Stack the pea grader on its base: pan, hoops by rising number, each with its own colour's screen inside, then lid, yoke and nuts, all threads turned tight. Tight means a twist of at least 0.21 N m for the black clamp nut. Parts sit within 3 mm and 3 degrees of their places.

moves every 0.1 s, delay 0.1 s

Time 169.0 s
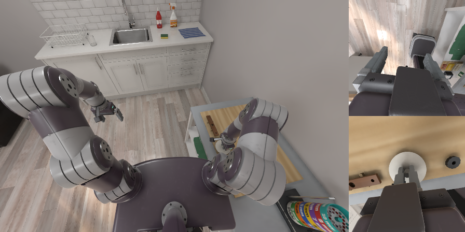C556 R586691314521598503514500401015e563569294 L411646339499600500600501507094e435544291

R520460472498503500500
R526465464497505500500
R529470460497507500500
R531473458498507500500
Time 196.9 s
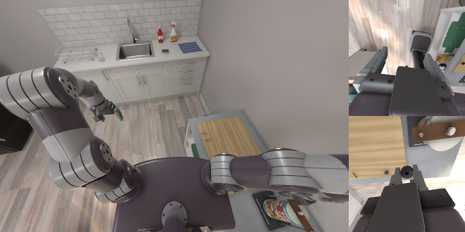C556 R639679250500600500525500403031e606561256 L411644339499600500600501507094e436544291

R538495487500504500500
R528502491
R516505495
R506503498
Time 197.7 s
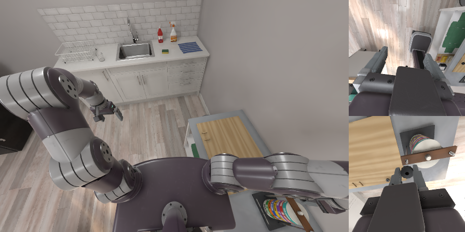C556 R656676244500600500519500402031e611567253 L411644339499600500600501507094e436544291

R498512500
R497521500
R497521500
R498516499
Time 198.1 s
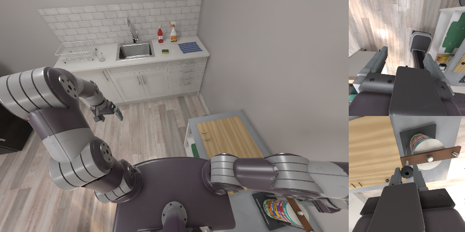C556 R656681244500600500519500402031e613571253 L411644339499600500600501507094e436544291

R498512499
R498510500
hold
R497504500
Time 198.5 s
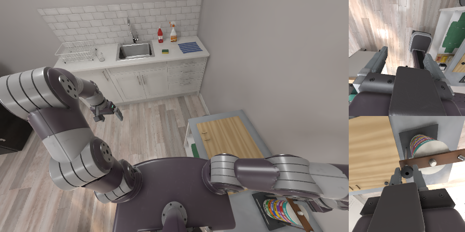C556 R656687244500600500519500402031e615574252 L411644339499600500600501507094e436544291

hold
hold
R498503500
R498507500500504500500
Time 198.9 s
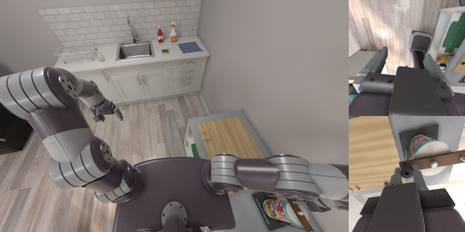C556 R656688244500600500519500402031e615576252 L411644339499600500600501506094e435544291

R498505500500521500500
R498501500500540501500
R498500500501551500500
R498500500501552500500
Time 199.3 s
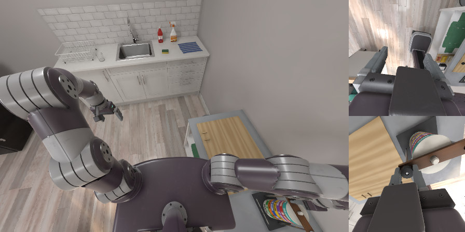C556 R656690244500600500488500401031e616577252 L411644339499600500600501507094e435544291

R498500500501552500500
R498499500501552500500
R498499500501552500500
R498499500501552500500
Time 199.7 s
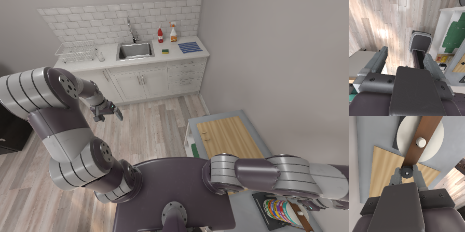C556 R656690244500600499417500445031e616577252 L411644339499600500600501507094e435544291

R498499500501552500500
R498499500501552500500
R498499500501553500500
R498499500500552500500
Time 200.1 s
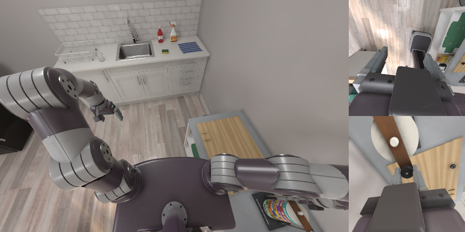C556 R656690244500600500402500519031e616577252 L411644339499600500600501507094e435544291

R498499500500552500500
R499499500500552500500
R499499500500552500500
R499499500500548500510
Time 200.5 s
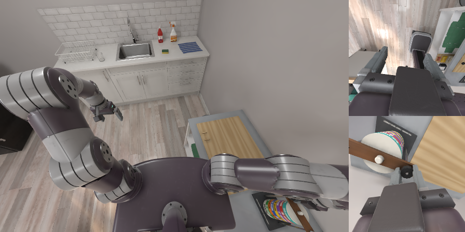C556 R656690244500600500443500582031e616577252 L411644339499600500600501507094e435544291

R499499500500531500508
R499499500
R499500500
R499500500500496500500
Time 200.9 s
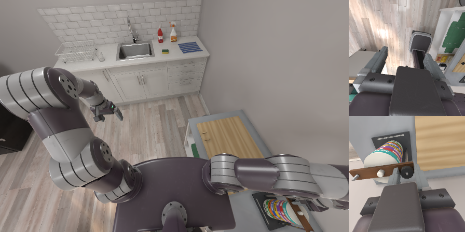C556 R656691244500600500477500597039e616578252 L411644339499600500600501507094e436544291

R499500500500477500500
R499499500500455499500
R499499500500445499500
R499499500500444500500
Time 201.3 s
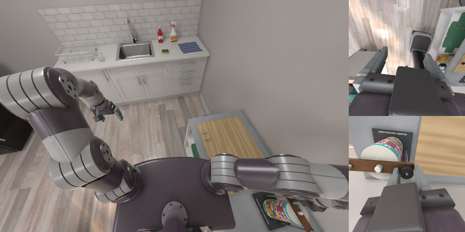C556 R656691244500600500446500584039e616578252 L411644339499600500600501507094e435544291

R499499500500444500500
R498499500500444500500
R498499500500444500500
R499499500500444500500
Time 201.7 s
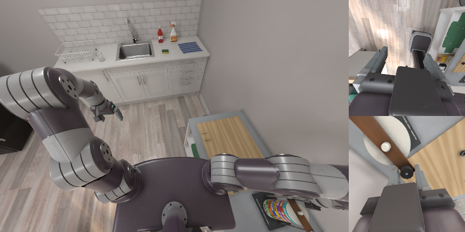C556 R656691244500600500401500517039e616578252 L411644339499600500600501507094e436544291

R499499499500444500500
R499499499499444500500
R498499500499443500500
R498498500500444500500
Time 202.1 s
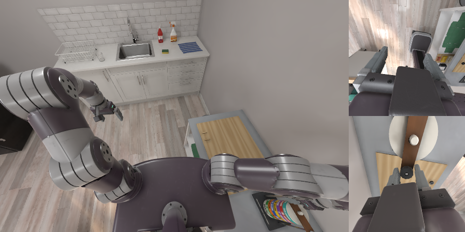C556 R656691244500600500429500430039e616578252 L411644339499600500600501507094e436544291

R499499500500444500500
R499499500500444500500
R498499500500444500500
R499499499500443500500
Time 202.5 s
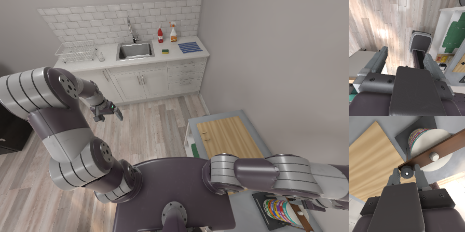C556 R656691244500600500494500400039e616578252 L411644339499600500600501507094e436544291

R499499499499444500500
R499499499499444500500
R499499500500444500500
R500499500500444500500
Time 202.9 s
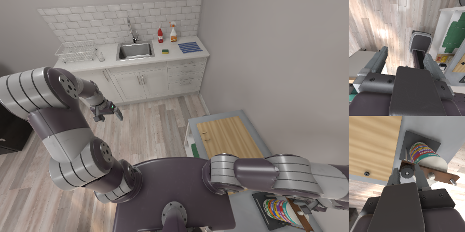C556 R656691244500600500577500436039e616578252 L411644339499600500600501507094e436544291

R500499500500444499500
R499499500500444499500
R499499500500443500500
R499499500500447500500
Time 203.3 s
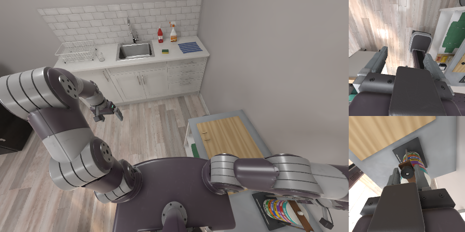C556 R656691244500600500600500504039e616578252 L411644339499600500600501507094e435544291

R499499500500467500500
hold
hold
hold
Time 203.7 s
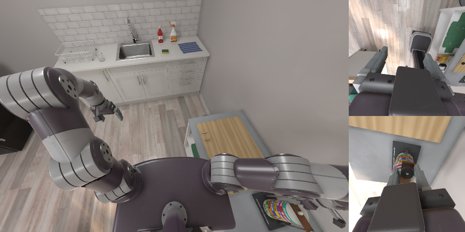C556 R656691244500600500585500552039e616578252 L411644339499600500600501507094e436544291

R499499500500500499461
hold
R499499500500500500500
hold
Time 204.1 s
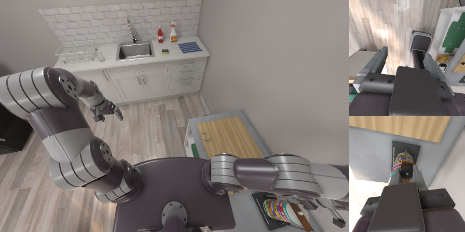C556 R656691244500600500585500552031e616578252 L411644339499600500600501507094e435544291

R498499499500512500500
R498499499500534500500
R498499500500549500500
R498499500500554500500
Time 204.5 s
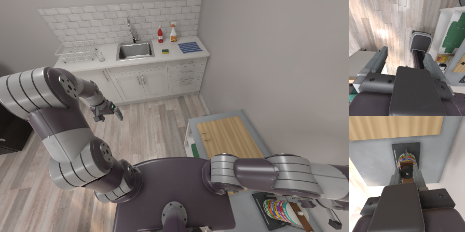C556 R656691244501600500599499512031e616578252 L411644339499600500600501507094e435544291

R498499500500554500500
R498498500501555500500
R498498500501555500500
R498498499500555500500
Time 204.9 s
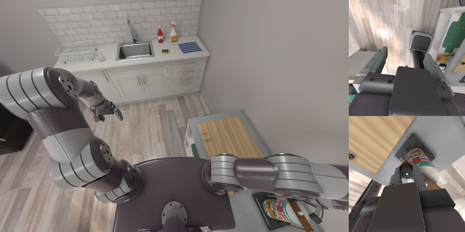C556 R656691244501600500577499436031e615578252 L411644339499600500600501507094e435544291

R499498499501554501500
R499498500501554500500
R499498499500554500500
R499498499501555500500
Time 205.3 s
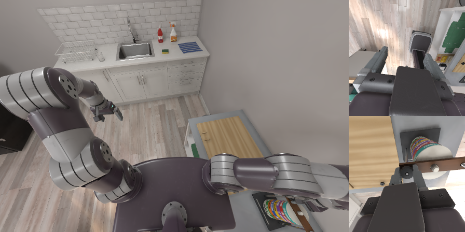C556 R656691244500600500517500402031e615578252 L411644339499600500600501507094e435544291

R499498499500555500500
R499498499500555500500
R499498499501554500500
R499498499501554500500
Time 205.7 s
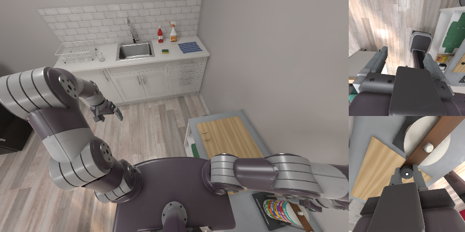C556 R656691244500600500440500420031e615578252 L411644339499600500600501507094e435544291

R499498499500555499500
R499498499500554499500
R499498499500554500500
R498498499500555500500
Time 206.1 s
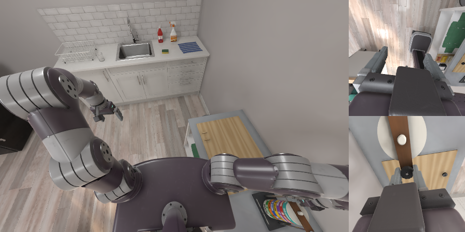C556 R656691244500600500401500488031e615579252 L411644339499600500600501507094e435544291

R498498499500555499500
R498498499500554500500
R498498499500542500510
R498498499500521499508
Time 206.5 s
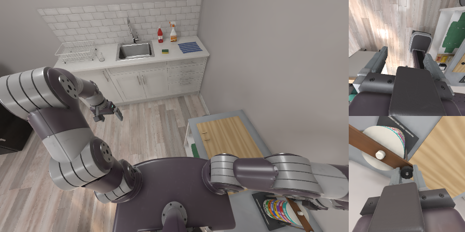C556 R656691244500600500421500562033e615579252 L411644339499600500600501507094e435544291

R499498499500506499500
hold
R500500500500487500500
R499500501500466500500
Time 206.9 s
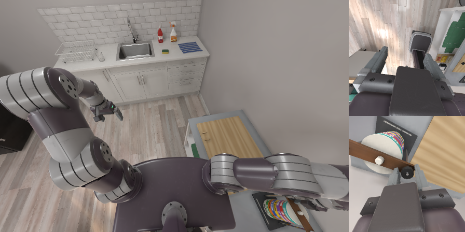C556 R656691244500600500424500565039e615578252 L411644339499600500600501507094e436544291

R499499500500451500500
R499498500500446500500
R498498500499445500500
R498499500499445500500
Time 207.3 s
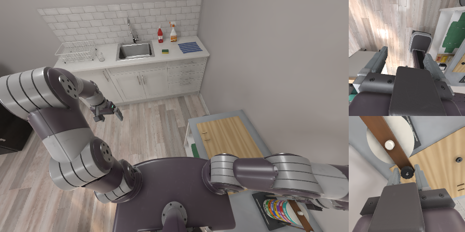C556 R656691244500600500400500505039e615579252 L411644339499600500600501507094e436544291

R499499500500445500500
R500499500500446500500
R499499500500446500500
R499499500500445500500
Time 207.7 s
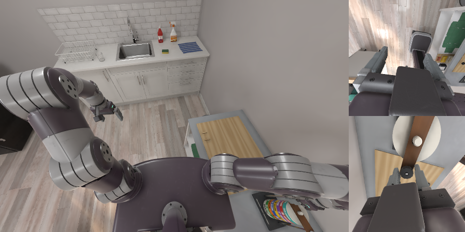C556 R656691244500600500428500431039e615579252 L411644339499600500600501507094e436544291

R499499499500445500500
R499499499500445500500
R499499500500445500500
R499499500499446500500
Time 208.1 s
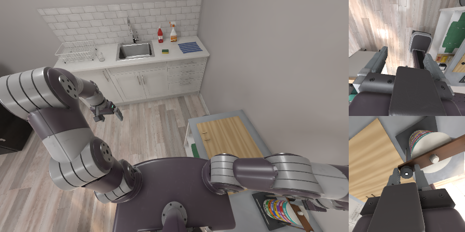C556 R656691244500600500501500400039e615579252 L411644339499600500600501507094e436544291

R499499500499446500500
R498499500500446500500
R498499500500446500500
R499499500500446500500
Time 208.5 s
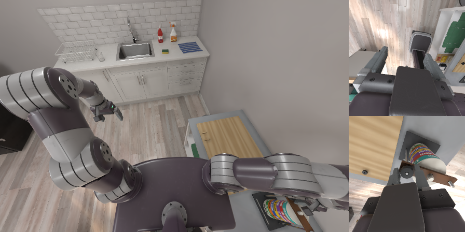C556 R656691244500600500573500432039e615579252 L411644339499600500600501507094e436544291

R499499500500446500500
R499499500500445500500e503497500 Le500501500
R499499500500445499500
R499499500500446499500
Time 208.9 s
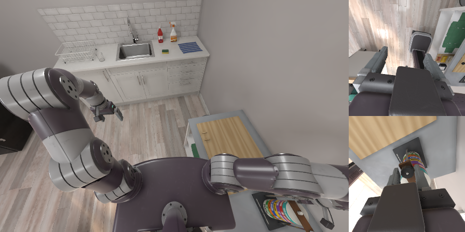C556 R656691244500600500600500506039e616579252 L411645339499600500600501507094e436544291

R499499500500458500500
R499498500500479500500
hold
hold
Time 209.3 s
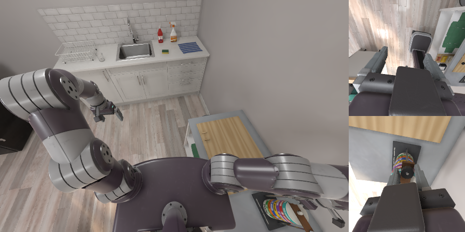C556 R656691244500600500585500552039e616579252 L411645339499600500600501507094e436544291

hold
R499499500500500500461
hold
hold
hold
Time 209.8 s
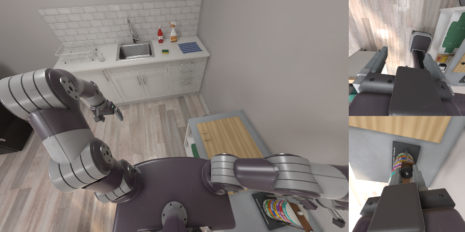C556 R656691244500600500585500552030e616579252 L411645339499600500600501507094e435544291

R499499499500512499500
R499499499500534500500
R499499499500549500500
R499499499500554500500
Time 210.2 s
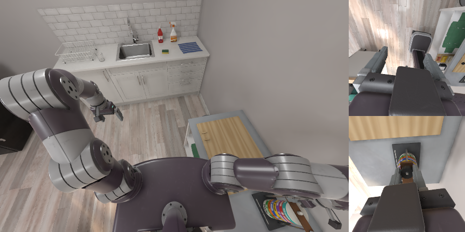C556 R656691244500600500599500512030e616579252 L411645339499600500600501507094e436544291

R499499499500554500500
R499499499500554500500
R499499499500554500500
R499499499500555500500
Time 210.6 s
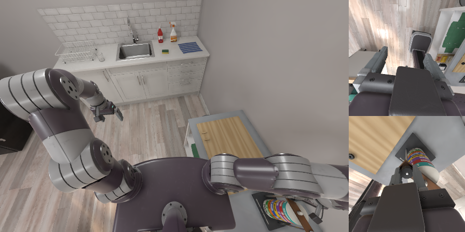C556 R656691244500600500583500445030e616579252 L411645339499600500600501507094e436544291

R499499499500555500500
R499499499500555500500
R499499499501555500500
R499499499501555500500
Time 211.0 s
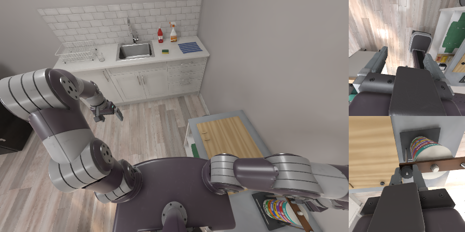C556 R656691244500600500507500400030e616579252 L411645339499600500600501507094e436544291

R499499499501555500500
R499499499501554500500
R499499499501554499500
R499499499500555499500
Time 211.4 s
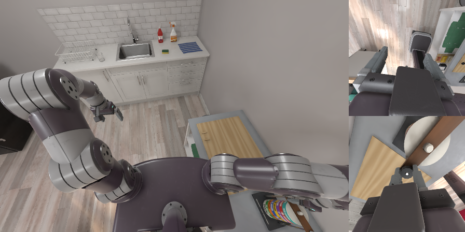C556 R656691244500600500433500426030e616579252 L411645339499600500600501507094e436544290

R499499499501555500500
R499499499501554500500
R499499499500554499500
R499499499500554499500
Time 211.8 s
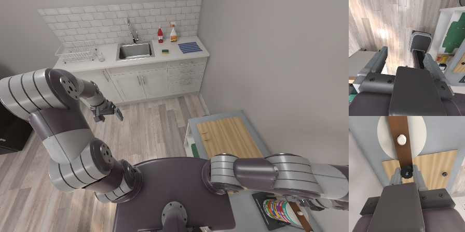C556 R656691244500600500400500498030e616579252 L411645339499600500600501507094e436544291

R499499499500554500500
R499498499500555500500
R499498499500543499510
R499498499500521499509
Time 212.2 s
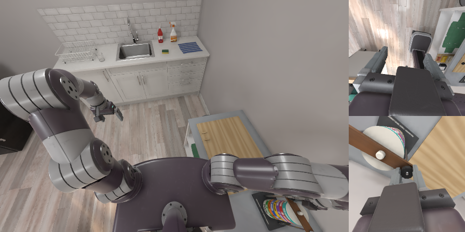C556 R656692244500600500422500562032e616579252 L411645339499600500600501507094e436544291

hold
hold
R499499500500488500500
R499499500500466500500
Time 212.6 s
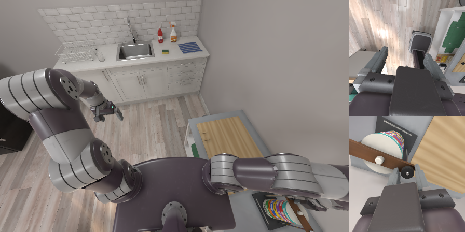C556 R656691244500600500427500569039e615579252 L411645339499600500600501507094e436544291

R499499500500451500500
R499499500499446500500
R499499500499446500500
R499499500500446500500
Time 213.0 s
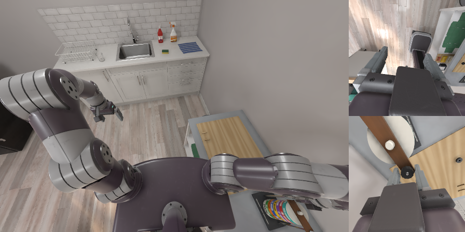C556 R656691244500600500400500505039e615579252 L411645339499600500600501507094e436544291

R498499500500445500500
R498499500500445500500
R499499500500445500500
R499499500500446500500
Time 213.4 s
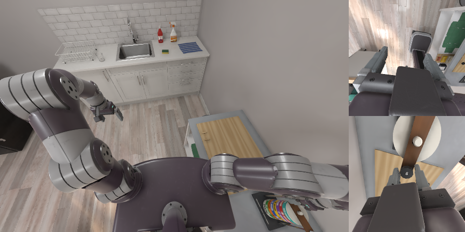C556 R656691244500600500428500431039e615579252 L411645339499600500600501507094e436544291

R498500500500446500500
R499499500499445500500
R499499500499446500500
R499499500500446500500
